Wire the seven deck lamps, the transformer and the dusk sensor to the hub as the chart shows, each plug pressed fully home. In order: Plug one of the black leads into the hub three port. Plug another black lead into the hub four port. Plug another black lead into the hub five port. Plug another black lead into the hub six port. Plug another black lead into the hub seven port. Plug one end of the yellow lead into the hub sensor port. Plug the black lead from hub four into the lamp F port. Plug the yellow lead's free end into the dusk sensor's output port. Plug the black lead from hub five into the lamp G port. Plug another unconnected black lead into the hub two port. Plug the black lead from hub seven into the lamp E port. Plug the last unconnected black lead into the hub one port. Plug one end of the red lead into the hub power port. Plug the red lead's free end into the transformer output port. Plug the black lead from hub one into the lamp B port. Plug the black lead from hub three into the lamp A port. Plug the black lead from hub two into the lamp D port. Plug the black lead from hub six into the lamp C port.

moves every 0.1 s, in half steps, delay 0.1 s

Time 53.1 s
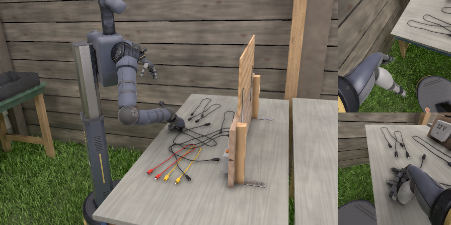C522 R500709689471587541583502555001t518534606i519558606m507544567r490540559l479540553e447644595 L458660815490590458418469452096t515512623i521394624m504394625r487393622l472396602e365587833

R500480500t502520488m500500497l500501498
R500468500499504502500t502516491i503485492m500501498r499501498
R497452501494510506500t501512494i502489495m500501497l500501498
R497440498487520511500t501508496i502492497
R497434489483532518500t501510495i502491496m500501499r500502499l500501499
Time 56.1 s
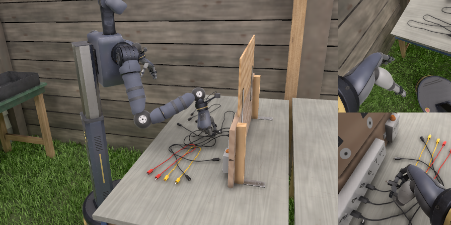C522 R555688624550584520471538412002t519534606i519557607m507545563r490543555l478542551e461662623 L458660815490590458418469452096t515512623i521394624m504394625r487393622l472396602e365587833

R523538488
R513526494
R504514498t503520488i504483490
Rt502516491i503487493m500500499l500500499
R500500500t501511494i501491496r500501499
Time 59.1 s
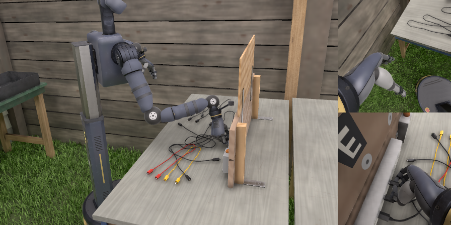C522 R570696618553583516467538414001t516536605i518558607m507545563r490544556l478542551e474659626 L458660815490590458418469452096t515512623i521394624m504394625r487393622l472396602e365587833

hold
hold
R505498499t504510495i502489494
R501498498t500499500i500499500
R500500500t500498500i500501500
Rt500497501i500502500
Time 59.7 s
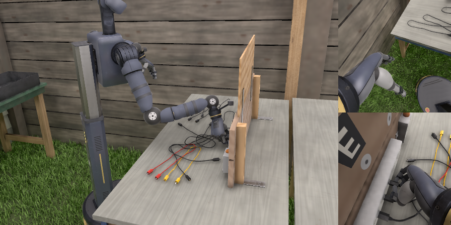C522 R570696618554583516467538414003t516535605i518559608m507545563r490544556l478542551e474660626 L458660815490590458418469452096t515512623i521394624m504394625r487393622l472396602e365587833

Rt500496501i500503499
R500498500t500493502i499507500m500499503r500499502l500499501
R496494500t501494501i499508500m500499506r500498505l501498505
R489486498t501497500i499505500r500499504l500499503
R478474501497500501500m500500506r500498506l501498506e488500486
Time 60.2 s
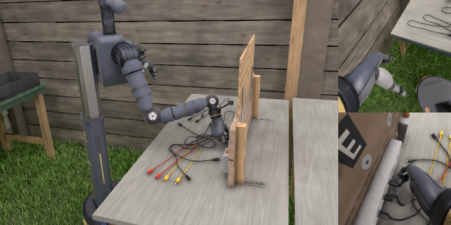C522 R570695618553583516467538414014t516527607i517567608m507544567r490542559l479541554e474660626 L458660815490590458418469452096t515512623i521394624m504394625r487393622l472396602e365587833

R470460508496498502500t501500500i500499500m500500505r500500503l500499504e482500483
R464452530492496502500m500499505e485502494
R467452555487494502500r500500502l500500502e491504507
R479464585485492502500e511506525
R498476606484490504500e531506542
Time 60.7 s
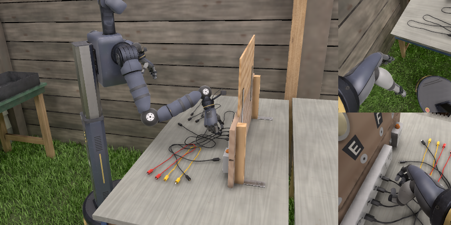C522 R562684626552585511470531410014t517527607i517567608m507543574r490542564l478539559e470660624 L458660815490590459418469452096t515512623i521394624m504394625r487393622l472396602e365587833

R518492615481490505500r500499501e548502556
R534506615482490503500r500499501e555498568
R545522608483490501500e553494571
R550538595481490500500r500500501
R547556574481490500500
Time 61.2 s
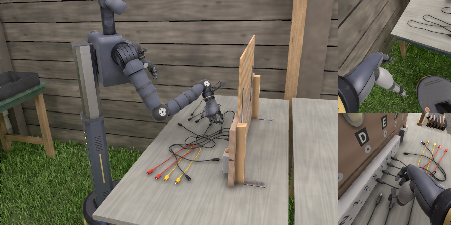C522 R569685656549587501478513403014t517527607i517567608m507543574r490540565l479539559e482660640 L458660815490590458418469452096t515512623i521394624m504394625r487393622l472396602e365587833

R540568554484490500500
R528564531489492498500
R516548512494496499500
R506524501
R500508500500498500500
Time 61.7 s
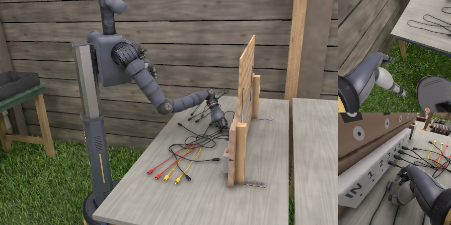C522 R577700666550587493484502401014t517527607i517567608m507543574r490541566l479539559e488658653 L458660815490590458418469452096t515512623i521394624m504394625r487393622l472396602e365587833

hold
hold
R519508488500510500500t500504500i500496500
R535518477500520500500t500505500i500495500
R542520476500524500500
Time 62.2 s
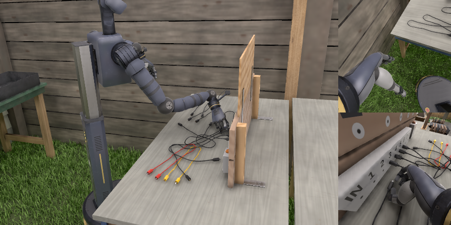C522 R579702664549586491479502402011t517528607i517565608m507543574r490541566l479539559e490657654 L458660815490590458418469452096t515512623i521394624m504394625r487393622l472396602e365587833

R537520478500522500500t500503500i500495500
R522516487500514500500i500495500
R505516496t500502500i500495500
R498516499t500502500i500496500
R498518499t500503500i500498500
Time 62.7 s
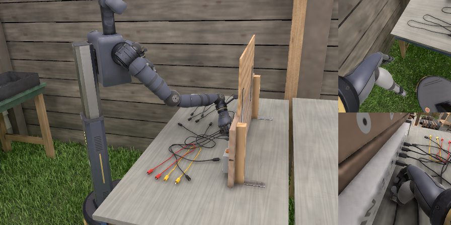C522 R585707660548587484466501406003t517533607i518558608m507543574r490541566l479539559e499650662 L458660815490590458418469452096t515512623i521394624m504394625r487393622l472396602e365587833

R499512502t500503500
R496508507t500503500
R492508514t501502498i501496498r500500499
R487508522t501507495i502491495m500500498r500500497l500500498
R483508529t502511492i503488492m500500497l501500497
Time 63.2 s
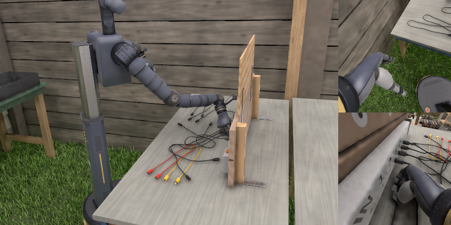C522 R584708662548587484467501406000t518537606i519555607m507543573r490541566l479539559e498650663 L458660815490590458418469452096t515512623i521394624m504394625r487393622l472396602e365587833

R482508531t500508496i501493496r500500497
R479504532t500502499i500499500m500500497r500500497l501501498
R481502528t500501500i500500501m500500497l501501498
R487504518t500500501i500501501r500500497l500500498
Rt500499501i500502501m500500497l500500498
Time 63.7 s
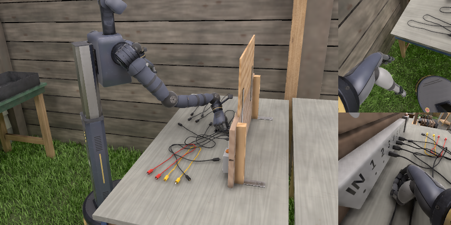C522 R579709669548587485467501406000t518540604i520552605m507544568r491541561l479540555e495652666 L458660815490590458418469452096t515512623i521394624m504394625r487393622l472396602e365587833

Rr499501498
Rt499499501i499502501m499500500
R500500500t499498501i499502501m500500502r499501501l500500501
R501494498t499496501i499505501m500500502r500500502
R502488497t500492502i499510502m500498504r500498503l501498503
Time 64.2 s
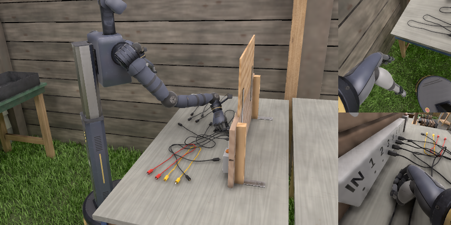C522 R579708670548587485467501406000t518538606i519554607m507544567r490541560l479540554e495653666 L458660815490590458418469452096t515512623i521394624m504394625r487393622l472396602e365587833

R503482495t500490502i499512501m500498505r500498504l501498503
R503476495503500499500t500491502l501498503e503500483
R500464496i499505500m500501504r500500502l500500502
R501454498t500498499r500500502
R500468500r500501502l500501501
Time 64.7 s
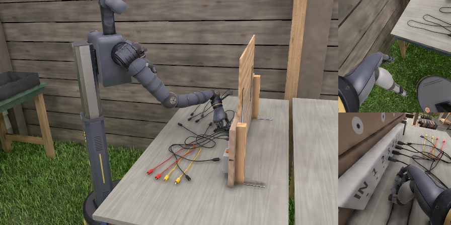C522 R580701669548587486467503406013t517527608i518567608m507542573r490539564l479538558e495653663 L458660815490590458418469452096t515512623i521394624m504394625r487393622l472396602e365587833

R500488500
Rl500501501
hold
R500498500500498500500
R493484500502490501500
R484468500503480502500
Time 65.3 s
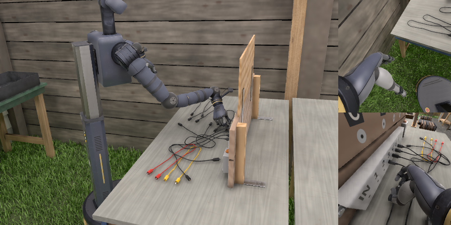C522 R580698669548587486467503406013t517527606i517567608m507543574r490540566l479539559e495653662 L458660815490590458418469452096t515512623i521394624m504394625r487393622l472396602e365587833

R466450498509468505500
R449438500512456507500
R430438500514446508500e443526408
R416442501513442510500e440516401
R408444499512440512500e442506405
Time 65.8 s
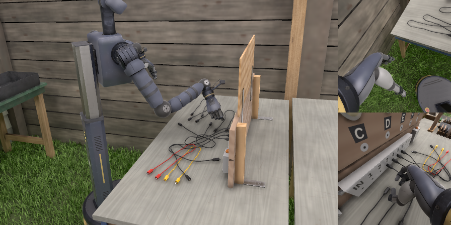C522 R568685670544589509500510401013t517527606i517567608m507543574r490540566l479539559e484660645 L458660815490590458418469452096t515512623i521394624m504394625r487393622l472396602e365587833

R407444496511440513500e446498410
R410442491510440515500e455488415
R415438487510440515500e464480420
R420440482507442516500e471476427
R425446481504446516500e478474436
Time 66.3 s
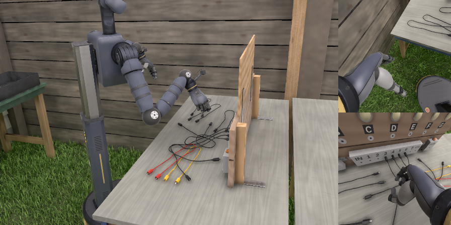C522 R543669669520591537551522417013t517527606i517567608m507543574r490540566l479539559e471658621 L458660815490590458418469452096t515512623i521394624m504394625r487393622l472396602e365587833

R445462483503458514500e487470443
R463478487504472509500e494466448
R482490491501484505500e500476465
R495496497e503490488
hold
